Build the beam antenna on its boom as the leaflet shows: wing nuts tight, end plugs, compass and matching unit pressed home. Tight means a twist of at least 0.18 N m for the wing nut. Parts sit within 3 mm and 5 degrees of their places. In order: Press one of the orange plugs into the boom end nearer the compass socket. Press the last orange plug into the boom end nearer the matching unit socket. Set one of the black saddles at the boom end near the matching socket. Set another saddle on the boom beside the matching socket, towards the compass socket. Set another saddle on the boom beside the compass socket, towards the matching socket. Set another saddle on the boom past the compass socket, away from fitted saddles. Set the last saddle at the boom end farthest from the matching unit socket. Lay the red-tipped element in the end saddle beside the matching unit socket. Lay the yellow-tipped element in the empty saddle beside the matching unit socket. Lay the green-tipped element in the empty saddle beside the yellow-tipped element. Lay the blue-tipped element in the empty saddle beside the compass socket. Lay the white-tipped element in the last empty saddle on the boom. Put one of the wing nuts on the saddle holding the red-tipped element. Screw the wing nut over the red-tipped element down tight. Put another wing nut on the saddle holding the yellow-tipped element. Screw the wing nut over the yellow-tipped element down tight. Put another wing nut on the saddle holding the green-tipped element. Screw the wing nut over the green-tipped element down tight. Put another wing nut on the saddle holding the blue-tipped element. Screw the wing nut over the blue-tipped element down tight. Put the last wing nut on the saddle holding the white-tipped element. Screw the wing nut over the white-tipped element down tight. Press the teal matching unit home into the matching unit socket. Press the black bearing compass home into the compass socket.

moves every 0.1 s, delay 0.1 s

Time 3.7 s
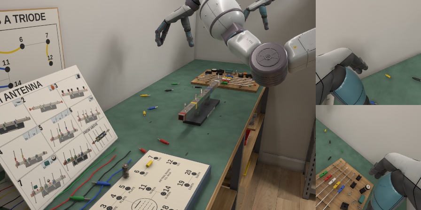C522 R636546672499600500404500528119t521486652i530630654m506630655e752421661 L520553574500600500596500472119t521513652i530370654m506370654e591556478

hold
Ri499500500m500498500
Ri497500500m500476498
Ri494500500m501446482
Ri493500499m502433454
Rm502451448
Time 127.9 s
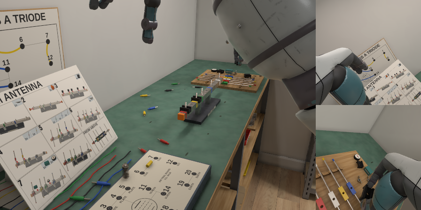C522 R613591652500600504490496599016t521533653i523583654m509555580e729507621 L484513400466591525573542446119t521514652i530370654m506370654e583557328

R474482457499488500500e486498503
R474490455499488500500e482498504
R473495453499488500500e479500505
R473500452500488499500e474503505
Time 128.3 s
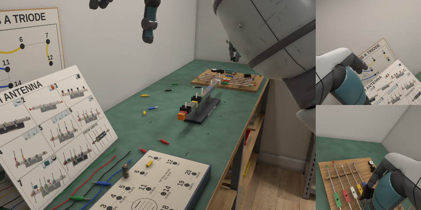C522 R603583634499600503474496596016t521533653i523583654m509556579e724506622 L484512400466591525573542446119t521514652i530370654m506370654e583557328

R472499452500488500500e471504504
R471499452499488500500e470503504
R473502452499488500500e470504504
R472501452499488500500e467504503
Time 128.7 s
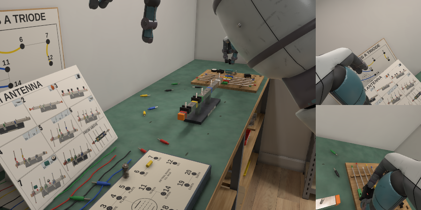C522 R591582614499600503457497590016t521533653i523583654m509556579e713507624 L483513400466591525573542446119t521514652i530370654m506370654e583557328

R472500452500488500500e464504502
R472499452500488500500e463504501
R473500452499488500500e462506499
R472500452499488500500e461505498
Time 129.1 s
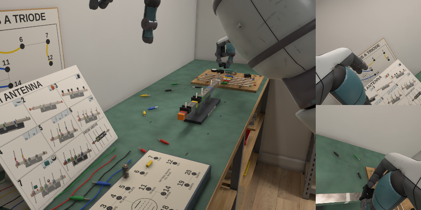C522 R580583594499600503442497582016t521533653i523583654m509556579e698509625 L483513400466591525573542446119t521514652i530370654m506370654e583557328

R472501452499488500500e459504497
R473501452500488500500e458504495
R473503452500488500500e458506493
R472503452500488501500e458506491
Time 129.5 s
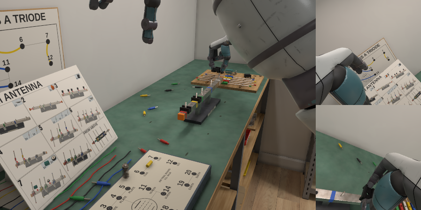C522 R568583574499600502429497571016t521533653i523583654m509556579e680511624 L484513400466591525573542446119t521514652i530370654m506370654e583557328

R472506452499488501500e458507490
R473506452499488500500e458507488
R473505453500488500500e458506486
R474506456500489501500e461506485
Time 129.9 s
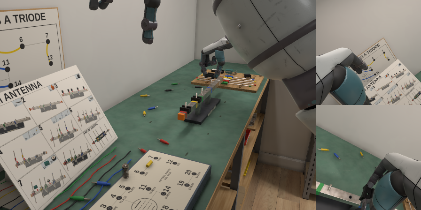C522 R557585554498600502418497557016t521533653i523583654m509556579e662514619 L484513400466591525573542446119t521514652i530370654m506370654e583557328

R478510462499490501500e467508486
R485510472499493500500
R492508486500496500500
R497505495
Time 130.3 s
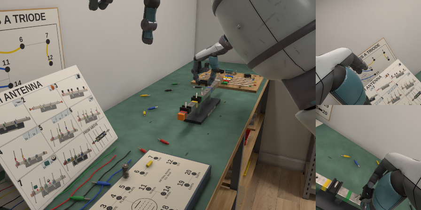C522 R548588538498600502411497546016t521533653i523583654m509556579e648516613 L483513400466591525573542446119t521514652i530370654m506370654e583557328

R500503499
R501501500499500501500
hold
R500500500
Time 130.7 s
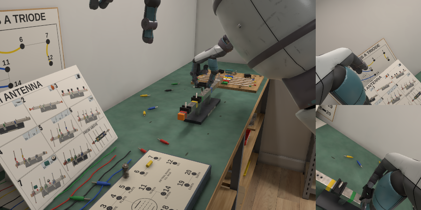C522 R547590536497600501410497544016t521533653i523583654m509556579e647518613 L484513400466591525573542446119t521514652i530370654m506370654e583557328

hold
R500502499500502500500
R500503499
R500505499
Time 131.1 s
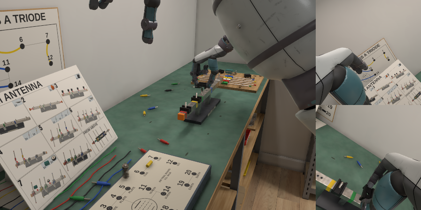C522 R547590536497600501411497545016t521533653i523583654m509556579e647518613 L483513400466591525573542446119t521514652i530370654m506370654e583557328

R500505500t503520495
R500506500
R500506500
R500506500
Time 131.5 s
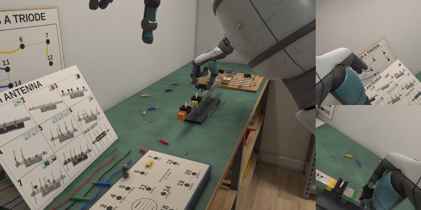C522 R547592536497600501411497546016t522533653i523583654m509556579e646519612 L483513400466591525573542446119t521514652i530370654m506370654e583557328

R500506500
R500506500
R500506500
R500506500
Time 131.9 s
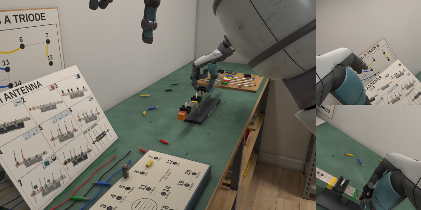C522 R547595536497600501411497546016t522533653i523583654m509556579e647521612 L483513400466591525573542446119t521514652i530370654m506370654e583557328

R500506500e498499499
R500506500e498499499
R500505500
R500506499
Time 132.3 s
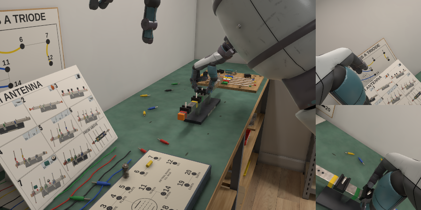C522 R547597536497600501411497546016t522533653i523583654m509556579e646521612 L483513400466591525573542446119t521514652i530370654m506370654e583557328

R500506500
R500506500
R500504500
R500502499
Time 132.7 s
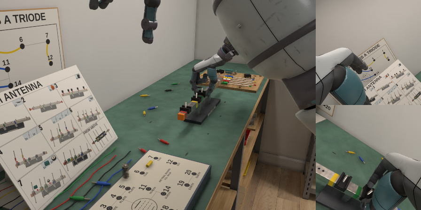C522 R547599536497600501411497546016t522533653i523583654m509556579e646523612 L484513400466591525573542446119t521514652i530370654m506370654e583557328

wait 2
Rt501510498i501490498
Rt501500500i500499500
Rt500499500i500501500
hold
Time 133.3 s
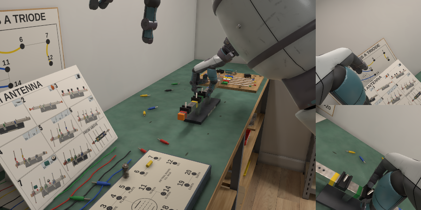C522 R547600536497600501411497546018t522532653i523585655m509556579e646523611 L483513400466591525573542446119t521514652i530370654m506370654e583557328

Rt500499500i500500499
Ri500501500
Rt500495500i499504500m500500501
Rt500494500i499506500m500499506
Rm500500507
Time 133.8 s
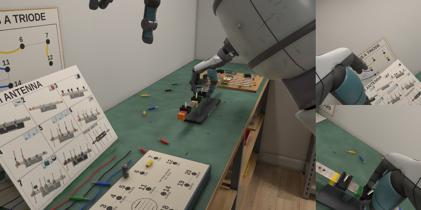C522 R547600536497600501411497546023t521529653i522588655m509556580e646523611 L483513400466591525573542446119t521514652i530370654m506370654e583557328

Ri500502500m500500507
R500498500m500500507
R500493500i500499500m500499506
R501486501m500499505
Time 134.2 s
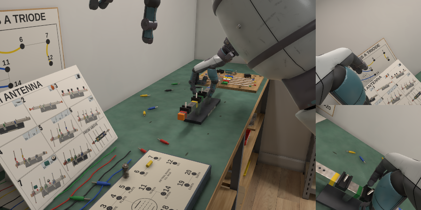C522 R547599536497600501411497546028t521525653i522591655m509555589e646523611 L483513400466591525573542446119t521514652i530370654m506370654e583557328

R502479503
R507476510500499499500e512484508
R514478521500498500500e525482513
R521483533500497500500e540483518
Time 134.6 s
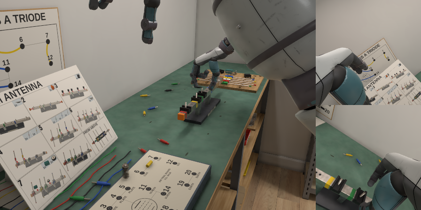C522 R549591539497600501411497545027t521525653i522591654m509554593e648519613 L483513400466591525573542446119t521514652i530370654m506370654e583557328

R527489541500496500500e552486520
R529489546500496500500e559486519
R530490547500496499500e561487516
R530490546500495499500e563488513
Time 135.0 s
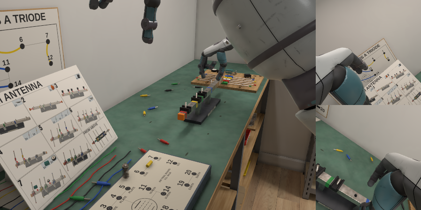C522 R560586556497600502409497540027t521525653i522591654m509554593e668512621 L484513401466591525573542446119t521514652i530370654m506370654e583557328

R529491546500495500500e563489509
R530495546499496500500e562490505
R530497546499496500500e559492501
R530499547500496500500e559493499
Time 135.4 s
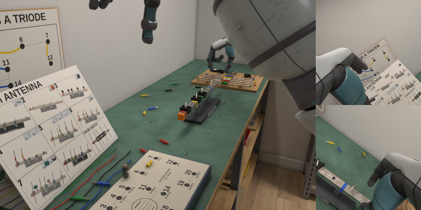C522 R572583575497600501406497534027t521525653i522591654m509554593e694508625 L483513400466591525573542446119t521514652i530370654m506370654e583557328

R530500547500496500500e556494496
R530500547500496500500e552495493
R530500547500495500500e548495491
R530501547500495500500
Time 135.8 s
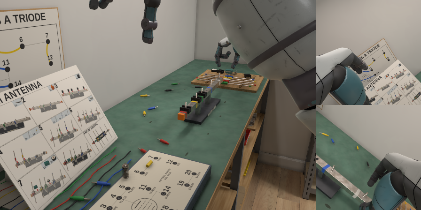C522 R584582595497600502404496528027t521525653i522591654m509554593e717505623 L484513400466591525573542446119t521514652i530370654m506370654e583557328

R530501547500496500500
R530500547499496500500
R530500547499496500500
R530500547500496500500
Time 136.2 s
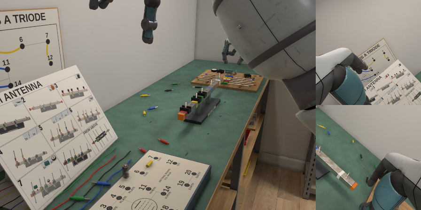C522 R597583614496600501402496522027t521525653i522591654m509554593e735504619 L484513400466591525573542446119t521514652i530370654m506370654e584557328

R530499547500496499500
R530500547500496499500
R530502546500495500500
R529506546500495500500
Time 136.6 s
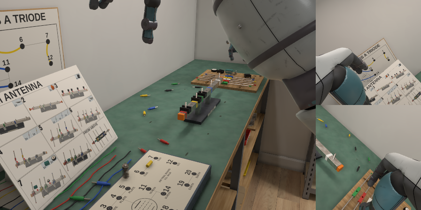C522 R610583634497600501401497516027t521525653i522591654m509554593e747502615 L484513400466591525573542446119t521514652i530370654m506370654e584557328

R528512545500496500500e509502495
R527519543500496500500e504503497
R527525541501495500500e500503499
R526525541501495500500e497501501
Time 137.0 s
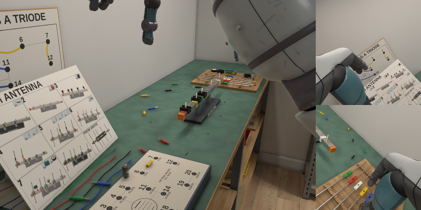C522 R621588652496600500401496509027t521525653i522591654m509554593e751503613 L484513400466591525573542446119t521514652i530370654m506370654e583557328

R527529540500496499500e493502502
R525528540500496499500e490503504
R524526539501496500500
R521523532501496500500
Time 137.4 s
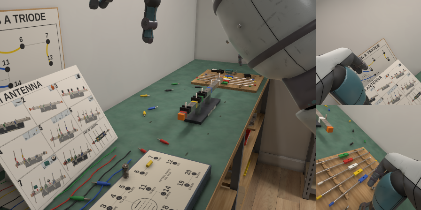C522 R632599669497600500400497503027t521525653i522591654m509554593e749504614 L484513400466591525573542446119t521514652i530370654m506370654e583557328

R515517523
R508509513
R504503506
hold
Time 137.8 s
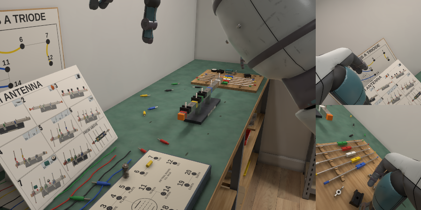C522 R638606678496600501400496500027t521525653i522591654m509554593e745505615 L483513401466591525573542446119t521514652i530370654m506370654e583557328

hold
hold
R499504498
R499509495
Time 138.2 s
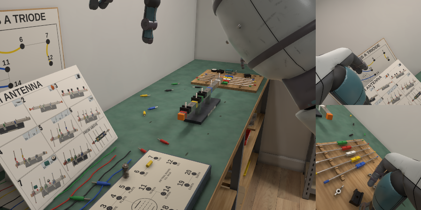C522 R638606678497600501400497500027t521525653i522591654m509554593e745505615 L483513400466591525573542446119t521514652i530370654m506370654e583557328

R499516494
R499519494
R499520496
R499518498
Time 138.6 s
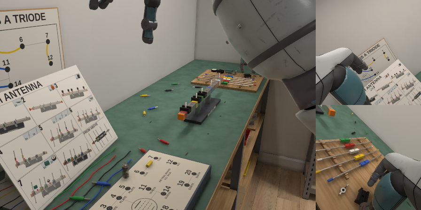C522 R637612675497600501400497500027t521525653i522591654m509554593e744505616 L484513400466591525573542446119t521514652i530370654m506370654e583557328

R500513500
R500508500
R500504500
hold
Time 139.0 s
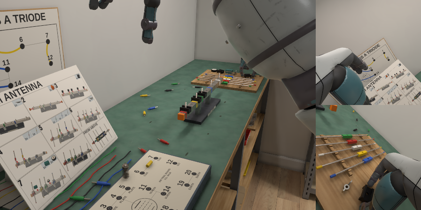C522 R637617675497600501400497500027t521525653i522591654m509554593e741506617 L483513400466591525573542446119t521514652i530370654m506370654e583557328

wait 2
Rt500503500i500497500
Rt500505500i500496500
Ri500496500
Rt500504500i500496500
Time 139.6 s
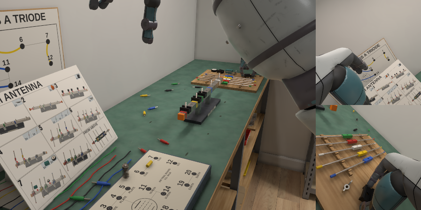C522 R637617675497600501400497500022t521528653i522588655m509554593e741507617 L484513400466591525573542446119t521514652i530370654m506370654e583557328

Rt500504500i501496500
Rt500504500i501496500
Rt500504500i501496500
Rt500503499
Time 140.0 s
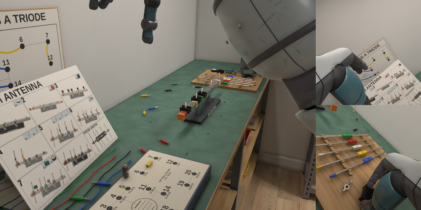C522 R637617675497600501400497500019t521531653i523585655m509554593e741507617 L484513400466591525573542446119t521514652i530370654m506370654e583557328

Rt501511497i501489497m500500497
Rt501519495i502482495m500499496
R500498500t502520495i503481494
R500494500t502521495i503481495m500500496
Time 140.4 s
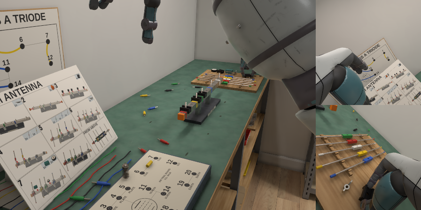C522 R637617675497600501400497500016t521532653i523583654m509554590e741507617 L483513400466591525573542446119t521514652i530370654m506370654e583557328

R500487499m500500496
R499479497m500500496
R494473490500501500500m500500496
R486470480500503500500
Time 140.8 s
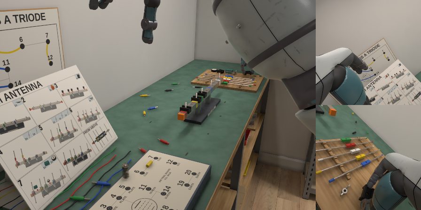C522 R637611674497600501400497500015t521533653i523583655m509554585e743506616 L483513401466591525573542446119t521514652i530370654m506370654e583557328

R479469470499504500500i503480494m500500496
R475468465499505500500
R473469462500505500500m500501497
R472469460500505500500e506499496
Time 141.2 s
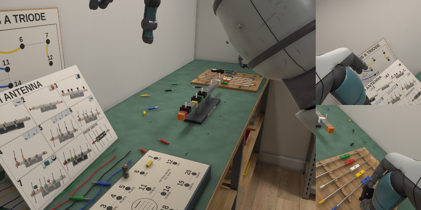C522 R628598662497600501400496507015t521533653i523583654m509554581e749503614 L484513400466591525573542446119t521514652i530370654m506370654e583557328

R472470460499505500500e503500498
R472471460499506500500e499500500
R471476459499506500500e495499501
R469485456499505500500
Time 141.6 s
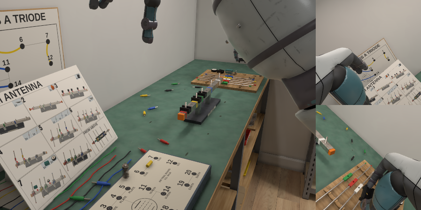C522 R616585645497600501401497515016t521533653i523583654m509555579e751503613 L484512400466591525573542446119t521514652i530370654m506370654e583557328

R468492454500505500500
R467497454500505500500
R467500453500505500500
R467500453500506501500
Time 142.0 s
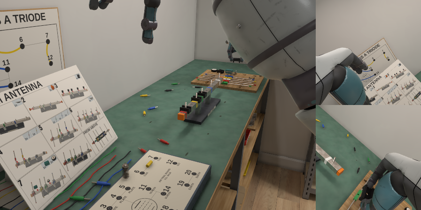C522 R603583626497600501402497522016t521533653i523583654m509555579e744503616 L483513400466591525573542446119t521514652i530370654m506370654e583557328

R467500453500506501500e465501512
R467500452500505500500e460500512
R466499453500505500500e456500512
R467503452499506500500
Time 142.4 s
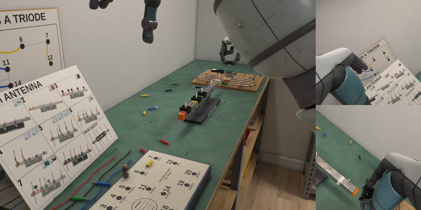C522 R589582606497600501404497529016t521533653i523583654m509555579e730504621 L484512400466591525573542446119t521514652i530370654m506370654e583557328

R467504453500506500500
R467504453500505500500
R468506453500505500500
R468507453500505500500e439507501
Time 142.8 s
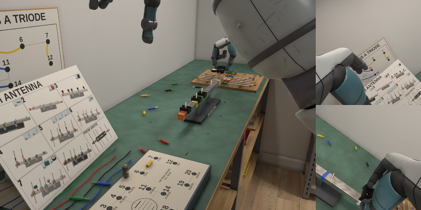C522 R575584587497600500407497537016t521533653i523583654m509555579e709506625 L483513400466591525573542446119t521514652i530370654m506370654e583557328

R469507456500505500500
R473508462500504500500
R480510472500503500500
R490510484501502500500
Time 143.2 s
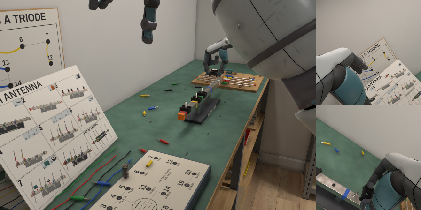C522 R563588568498600501410498543016t521533653i523583654m509555579e682511624 L483513400466591525573542446119t521514652i530370654m506370654e583557328

R496506494
R500503499
hold
Rt504520495m500501499
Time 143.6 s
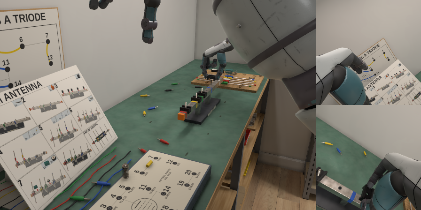C522 R562590567498600501410497544016t521533653i523583654m509555579e679512623 L484513400466591525573542446119t521514652i530370654m506370654e583557328

hold
R500501500500501500500
R500502500500503500500
R500503500
